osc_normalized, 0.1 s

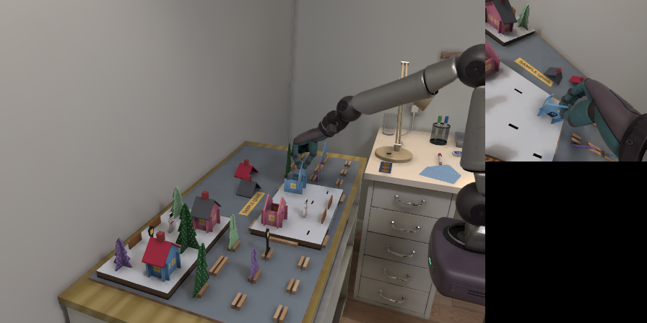R 556 -100 123, 7 -3 -100, 100 0 7, 0, tips 15 40 124, 24 54 125, 7 53 124, -10 43 56, -22 42 51. Base. Camera 282 1044 631, 36 -85 -39, -92 -39 0

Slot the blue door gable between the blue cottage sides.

[0.001, -0.002, -0.039, 0.000, 0.000, 0.000, 1.00, 0.000, 0.000, 0.000, 0.006, 0.006, 0.006, 0.000, 0.000, 0.000, 0.000, 0.000, 0.000, 0.000, 0.000, 0.000, 0.000, 0.000, 0.000]
